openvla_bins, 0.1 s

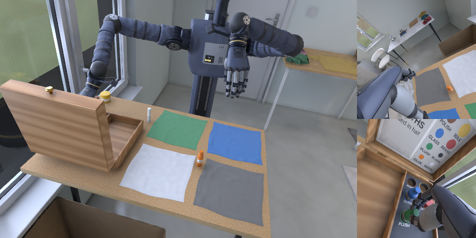R -403 -5 1084, -9 81 58, -49 47 -74, 10, tips 15 32 124, 24 54 125, 7 58 125, -10 43 56, -22 42 51. L 178 -120 876, -9 81 58, 4 -58 81, 96, tips 15 12 123, 21 -106 124, 4 -106 125, -13 -107 122, -28 -104 102. Base. Camera 1569, 9 -81 -58

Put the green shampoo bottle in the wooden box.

128 128 128 128 128 128 29 127 126 128 128 130 128 128 130 128 128 128 128 128 128 128 128 128 128 128 128 128 255 128 128 128 128 128 128 128 128 128 128 128 128 128 128 128 128 128 128
